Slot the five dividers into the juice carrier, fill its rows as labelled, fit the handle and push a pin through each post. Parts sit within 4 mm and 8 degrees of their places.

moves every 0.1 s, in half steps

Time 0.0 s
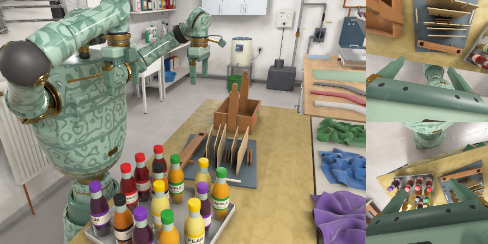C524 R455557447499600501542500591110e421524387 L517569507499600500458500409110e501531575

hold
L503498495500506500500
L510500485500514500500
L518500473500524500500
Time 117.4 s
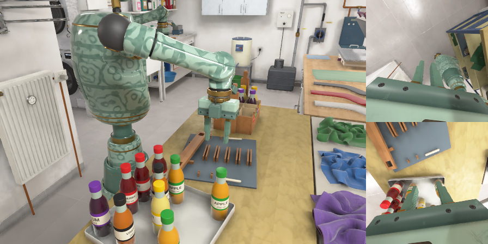C524 R525594427498600494592500460047e459514428 L467570710500600500542500409016e399531694

R447500395493500503500e463490502
R449500396493500503500e468496501
R449500396493500503500e473498501
R447500395e480498501
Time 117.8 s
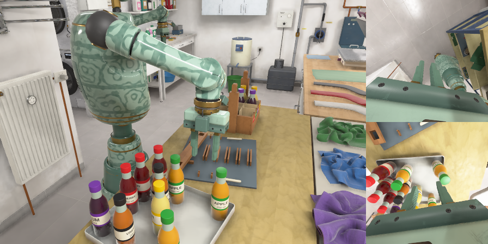C524 R514594405496599490592500461047e452512429 L467570710500600500542500409016e399531694

R449500396496500502500e487502501
R449500396493500503500e494508498
R449500396493500503500e499512497
R447500395493500503500e505516496
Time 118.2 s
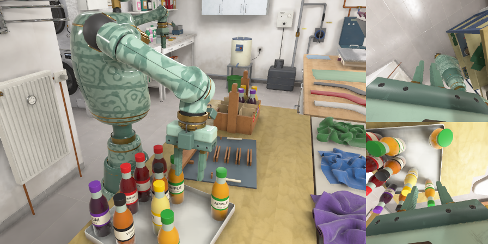C524 R504594383495599487592500461047e450514429 L467570710500600500542500409016e399531694

R449500396e513522494
R451500397493502503500e522528493
R459500413
R468500436496500502500
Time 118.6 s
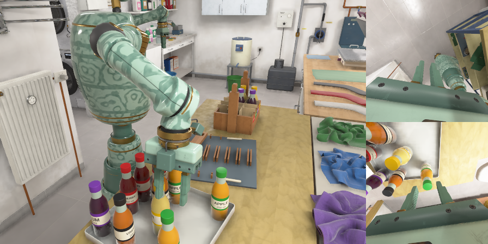C524 R495594365494599484592499460047e454519427 L467569710500600500542500409016e399531694

R482500462
hold
hold
hold
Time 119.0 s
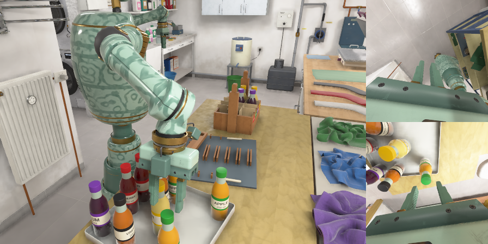C524 R493594360493598483592499460047e457521427 L467570710500600500542500409016e399531694

hold
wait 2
R500502500
hold
R502500501
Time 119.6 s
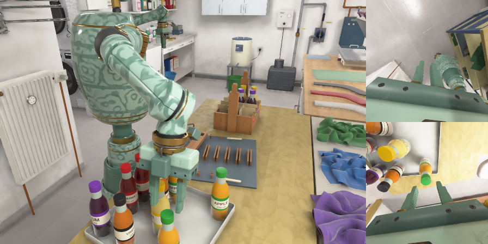C524 R493595360493598483592499460047e457522427 L467570710500600500542500409016e399531694

hold
hold
R500516500
R498534499
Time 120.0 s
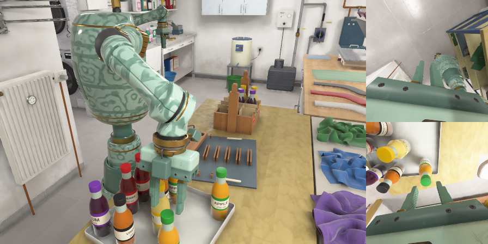C524 R493597361493598483592499460047e457522427 L467570710500600500542500409016e399531694

R500544500
R500542500
R499530502
R499518502
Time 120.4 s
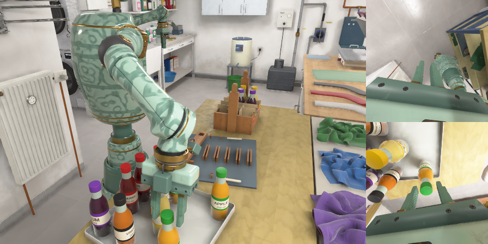C524 R493604361493598483592500460047e458526427 L467570710500600500542500409016e399531694

hold
hold
hold
R498500499500500500460
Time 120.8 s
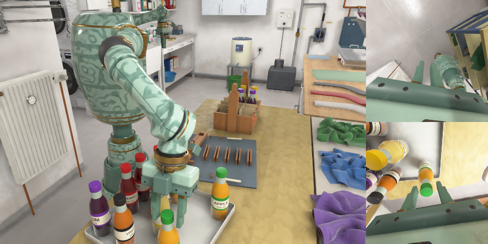C524 R493605361493598483592499460042e459527427 L467570710500600500542500409016e399531694

R498500499500500500460
R500500500500500500472
hold
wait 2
Re493510500
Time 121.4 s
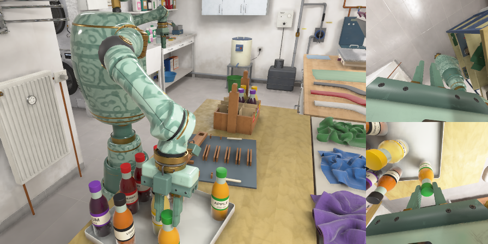C524 R493605361493598483592499460028e458527427 L467570710500600500542500409016e399531694

Re483524501
Re480530501
Re483534501
Re484536502
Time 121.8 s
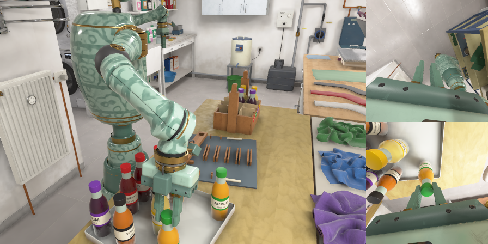C524 R493605361493598483592500460028e455532426 L467570710500600500542500409016e399531694

Re487538501
Re488538504
R500496500e491532503 Le498500499
R500474500e492510502
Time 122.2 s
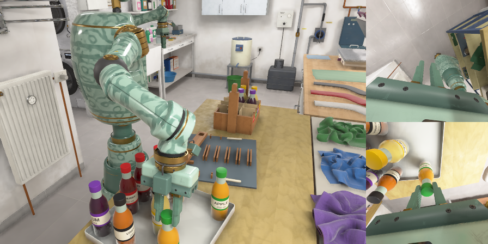C524 R493605360493598483592500460028e453539427 L467570710500600500542500409016e399531694

R502446501e489486498
R501414503
R501392506
R507384512
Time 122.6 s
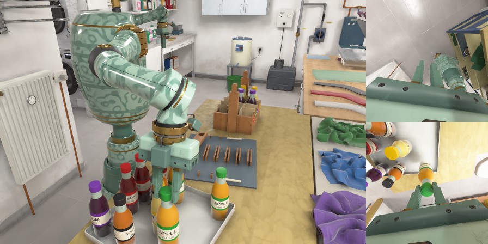C524 R493586361493598484592500461028e451532427 L467570710500600500542500409016e399531694

R513388523e489444502
R524398540
R532412557
R541432575
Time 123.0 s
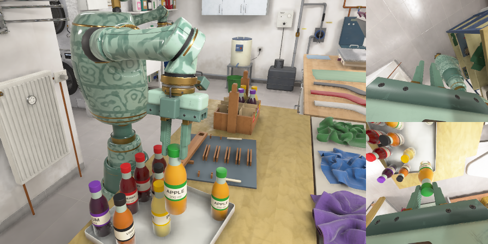C524 R498566370493598483592500461028e449521427 L467569710500600500542500409016e399531694

R548452587498502499500
R554472596e491490503
R556486600e499500502
R557496603e510502499
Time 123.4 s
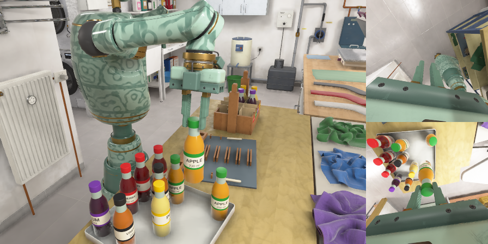C524 R509561390493598482592499460028e447517428 L467570710500600500542500409016e399531694

R557498603e518504498
R557500603
R555500601
R555500601
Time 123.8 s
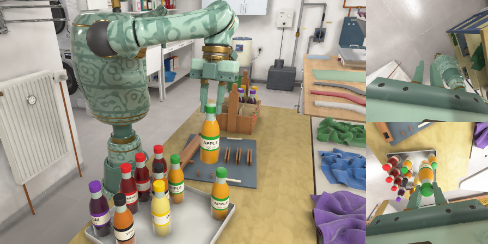C524 R520562411492598482592500460028e452518428 L467570710500600500542500409016e399531694

R557498603e552510498
R557498603e560516499
R557498603e565518503
R555500601e572516507
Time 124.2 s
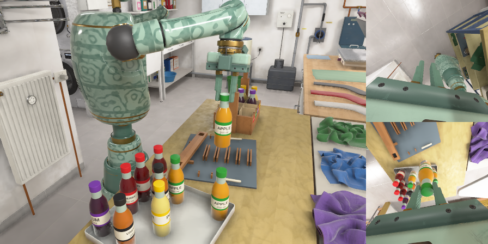C524 R532562432492598482592500460028e464520428 L467570710500600500542500409016e399531694

R554498603501498498500e579520512
R554498603
R555498601
R553498600
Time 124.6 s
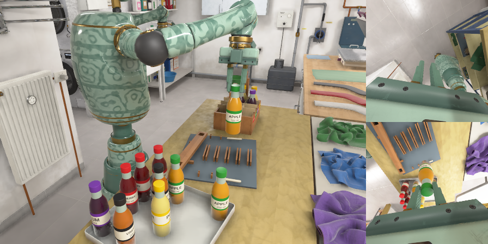C524 R543562453492598482592500461028e481524431 L467570710500600500542500409016e399531694

R551498597
R540500577
R530498556
R522494543
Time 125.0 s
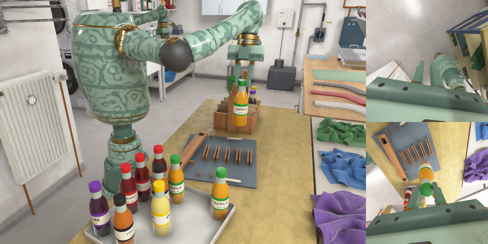C524 R551562468492598483592500461028e496530438 L467570710499600500542500409016e399531694

R520494542
R526498555
R537502575
R545502595e565488558 Le499500502
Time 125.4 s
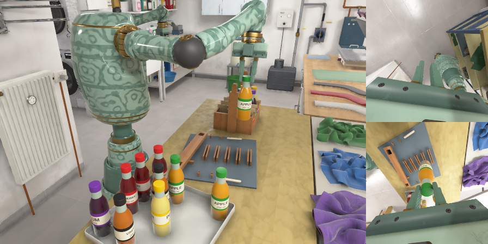C524 R556562478492598483592500461028e506530445 L467569710500600500542500409016e399531694

R544504604e567482566
R542502607e562478570
R539506608e559482578
R537508606e552480578
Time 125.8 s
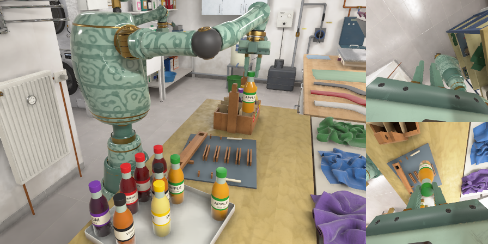C524 R565564500492598483592500461028e519526460 L467570710500600500542500409016e399531694

R533510609e549476585
R532510608e542478588
R531508609e538482595
R529512608e533490602
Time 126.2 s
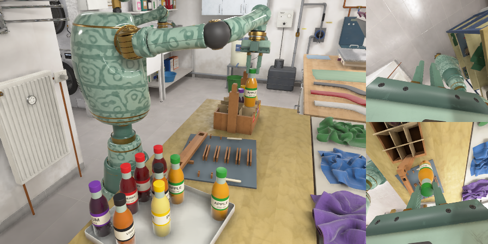C524 R572566523492598483592501461028e528522479 L467570710500600500542500409016e399531694

R529512608
R529516608
R528520605
R522526587
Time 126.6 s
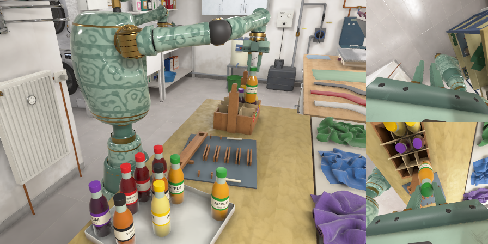C524 R579571547492598483592501461028e533522502 L467570710499600500542500409016e399531694

R512536551
R504536519
hold
hold
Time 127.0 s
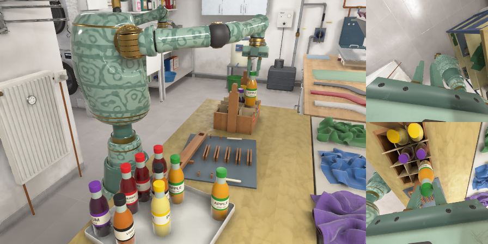C524 R580577552492598483592500461028e533526510 L467570710500600500542500409016e399531694

R498496499
hold
R498498499
hold
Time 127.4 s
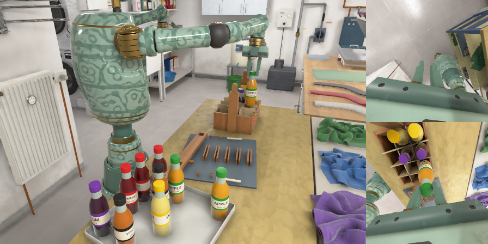C524 R580577552492598483592501461028e533526510 L467570710500600500542500409016e399531694

hold
R497496498
hold
hold
hold
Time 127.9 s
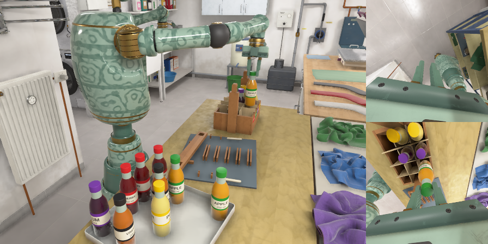C524 R580577552492598483592501461028e533526510 L467570710500600500542500409016e399531694

R497508501
R498522499
R497536498
R498542499
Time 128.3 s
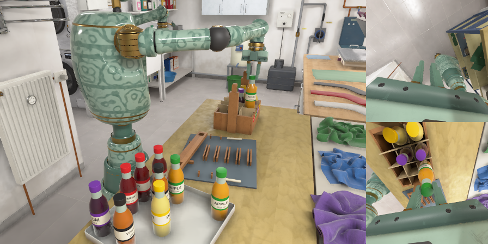C524 R580583552492598483592501461028e533529509 L467570710500600500542500409016e399531694

R498558499
R498570499
R498576499
R498570499
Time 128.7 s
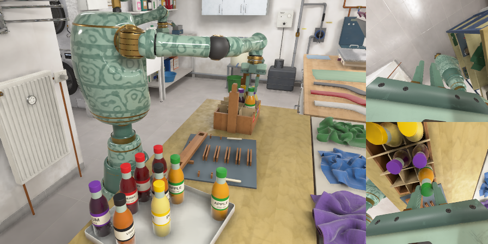C524 R580598551492598483592501460028e533537510 L467570710500600500542500409016e399531694

R497552501
R497530501
R498510499
hold
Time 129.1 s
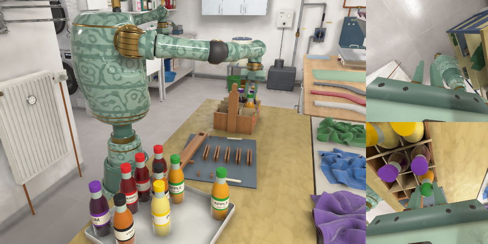C524 R580604552492598483592500460028e532542511 L467570710500600500542500409016e399531694

hold
hold
R500498500
hold
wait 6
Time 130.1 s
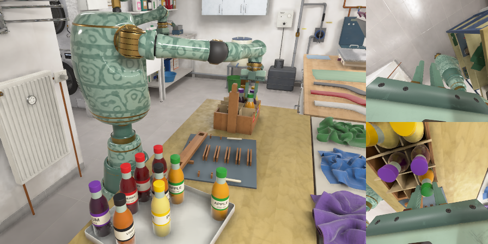C524 R580604552492598483592501460028e532542511 L467570710500600500542500409016e399531694

R498498499500500500512
hold
hold
R500500500
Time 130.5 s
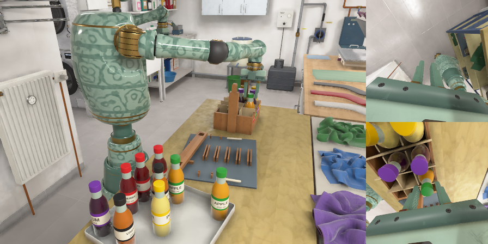C524 R580603552492598483592501460040e532541511 L467570710500600500542500409016e399531694

R500496500
R498476499
R497452493500502500500
R492432476502508497500
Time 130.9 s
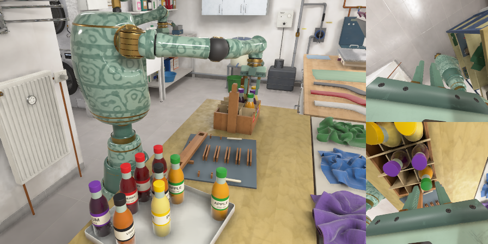C524 R580597551492598483591500459040e533539510 L467570710500600500542500409016e399531694

R484428451503514495500
R477452422506518494500
R470482401505518496500
R467498391505516496500
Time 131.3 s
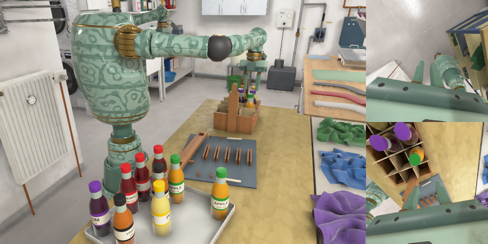C524 R576589537494599487587498450040e532534489 L467570710500600500542500409016e399531694

R467500391505516496507
R467500391505516496500
R467500391505516496500
R467500391505516496500
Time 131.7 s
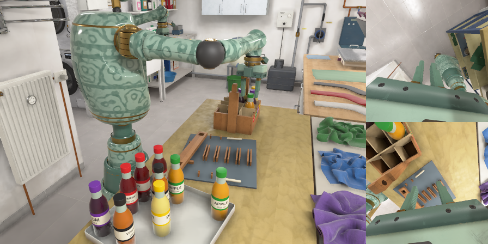C524 R568589512497600491580497440047e523535466 L467570710500600500542500409016e399531694

R468500390502516497500
R466500389502514497500
R467502391505514496500
R468500392505516496500
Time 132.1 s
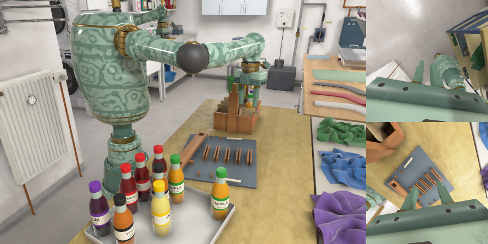C524 R562589489500600495573497431047e508534447 L467570710500600500542500409016e399531694

R467500391503516495500
R468500392503516495500
R468502392503516495500
R468502392505514496500
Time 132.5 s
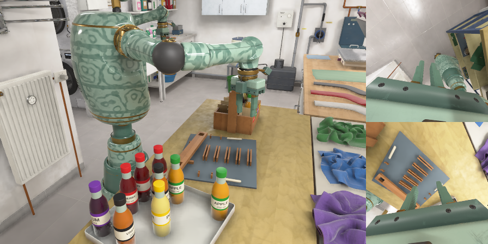C524 R556589470503600497565496424047e492531436 L467570710500600500542500409016e399531694

R467502391505514496500
R467502391503516495500
R467504391503516495500
R467504394503516495500
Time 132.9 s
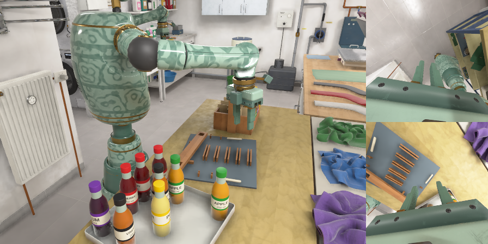C524 R550590447506600500556497417047e477527430 L467570710500600500542500409016e399531694

R468504392503516495500
R468504392503514495500e453498491
R467506391505514496500
R467506391505516496500
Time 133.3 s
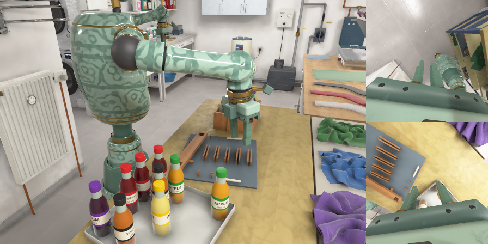C524 R543591422510599503545498411047e466526427 L467570710500600500542500409016e399531694

R467504391503516495500
R467504394503516495500
R467504394503516495500e494510498
R469504395503514495500e506514499
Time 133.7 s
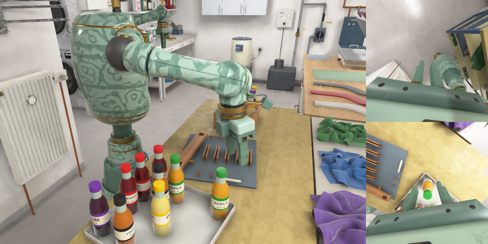C524 R537592403514599505536500407047e463527427 L467570710500600500542500409016e399531694

R472504402503514495500e517516499
R477504422502512497500
R483502446501508498500
R493500474
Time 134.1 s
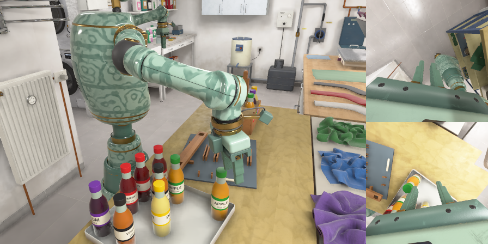C524 R532593385517598506528501404047e467529427 L467570710500600500542500409016e399531694

hold
hold
hold
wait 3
R502500501
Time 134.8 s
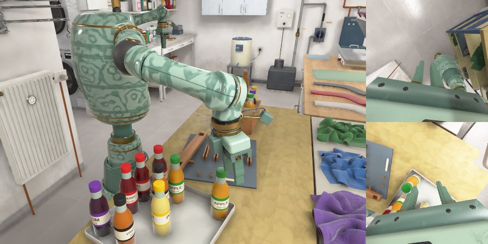C524 R532593385517598506528501404047e467529427 L467570710500600500542500409016e399531694

hold
hold
hold
B502502496
B508507485
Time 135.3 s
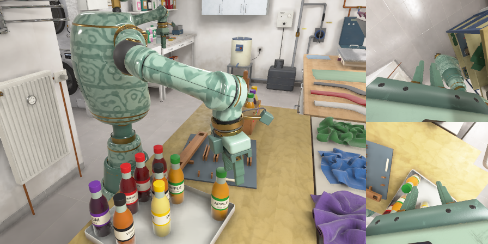C524 R532593385517598506528501404047e467529428 L468569710500600500542500409016e399531694

R499498502 B515514470
B523521456
B528526446
B532528440
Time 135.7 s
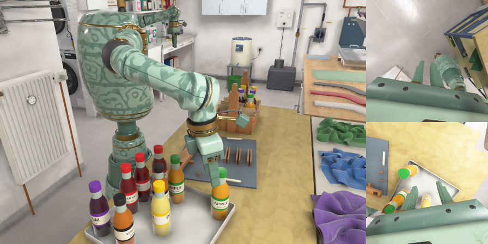C524 R516593384518598504517501401047e457529434 L490570714500600500531500405016e420531706

B533528438
B532527440
B528525447
B522520457
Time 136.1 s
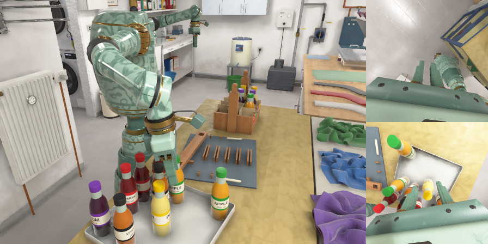C524 R496593385518598501501501400047e444529445 L521570716499600500516500401016e454531719

B515514470
B507507486
hold
hold
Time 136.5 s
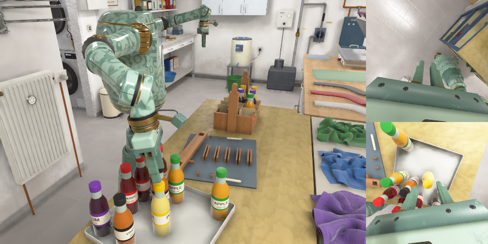C524 R487593387518598500494501400047e440529449 L535570715499600500509500400016e465531722

hold
hold
hold
hold
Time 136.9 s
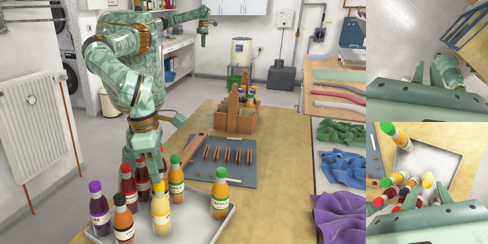C524 R487593387518598500494501400047e440529449 L534570715499600500509500400016e464531722

hold
R501518498
R504538498
R504548498498500499500
